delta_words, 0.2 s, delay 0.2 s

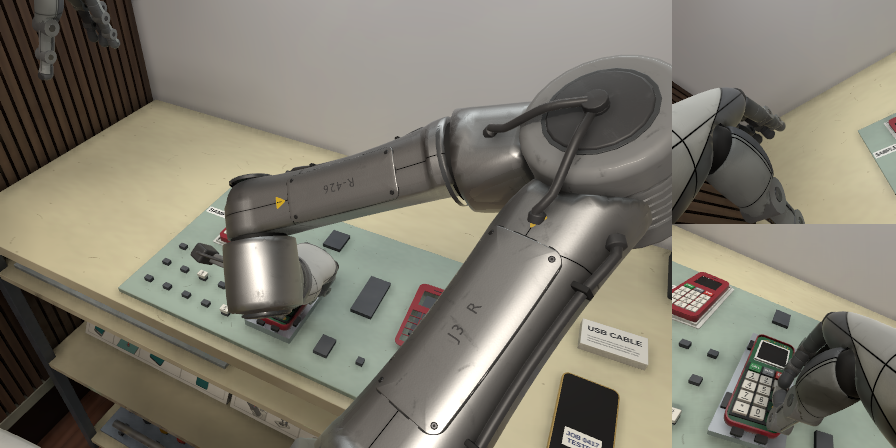R -51 578 512, -16 97 19, 56 -7 83, 0, tips 18 40 123, 19 60 124, 7 47 75, -10 44 66. L -351 305 718, 0 100 0, -32 0 -95, 104, tips 9 10 133, 25 -112 135, 7 -113 135, -11 -113 131. Camera 628, 1 65 76, 100 -2 0

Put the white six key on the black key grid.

R right 4 down 3 near 1 tipaway 0t500504499i501496498m500500501r500500500 L away 1 tipaway 0
